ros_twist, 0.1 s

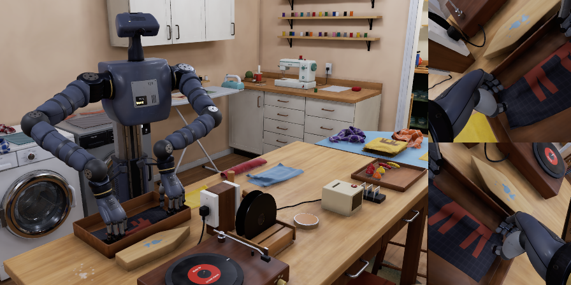R 542 -356 48, -35 -6 -94, 90 27 -35, 32, tips 15 24 124, 21 69 125, 4 72 125, -13 70 122, -27 72 109. L 501 -136 49, -34 -7 -94, -93 -7 35, 32, tips 15 -24 124, 21 -70 125, 4 -71 125, -12 -69 122, -28 -72 109. Base. Camera 1724 -780 734, -78 55 -30, 59 81 -2

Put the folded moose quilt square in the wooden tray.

right_twist: {linear: {x: -0.007, y: -0.003, z: 0.083}, angular: {x: 0.02, y: -0.26, z: 0.00}}
right_gripper: {position: 0.031}
right_thumb: {thumb_x: 0.000, thumb_y: 0.000, thumb_z: 0.000}
right_index: {index_x: 0.000, index_y: 0.000, index_z: 0.000}
right_middle: {middle_x: -0.003, middle_y: -0.010, middle_z: 0.003}
right_ring: {ring_x: 0.000, ring_y: 0.000, ring_z: 0.000}
right_little: {little_x: 0.000, little_y: 0.000, little_z: 0.000}
left_twist: {linear: {x: -0.007, y: 0.004, z: 0.089}, angular: {x: 0.04, y: -0.22, z: 0.02}}
left_gripper: {position: 0.030}
left_thumb: {thumb_x: 0.000, thumb_y: 0.000, thumb_z: 0.000}
left_index: {index_x: 0.000, index_y: 0.000, index_z: 0.000}
left_middle: {middle_x: 0.001, middle_y: 0.015, middle_z: 0.001}
left_ring: {ring_x: 0.000, ring_y: 0.000, ring_z: 0.000}
left_little: {little_x: 0.000, little_y: 0.000, little_z: 0.000}
cmd_vel: {linear: {x: 0.000, y: 0.000}, angular: {z: 0.00}}
